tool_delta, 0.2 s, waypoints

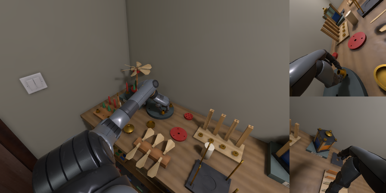R 554 322 0, 0 100 0, 81 0 59, 96, tips 17 -13 122, 29 106 123, 6 107 125, -18 107 121. L 124 584 649, 14 96 22, -96 8 25, 5, tips 16 -31 123, 25 -61 125, 6 -44 65, -13 -41 58. Base. Head 54 36. Camera 1471, 0 59 81, 100 0 0

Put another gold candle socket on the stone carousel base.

R500499500t500500500 L500501499500500500495t501495499i499506498m500500501r500500500 B500500500 E500500
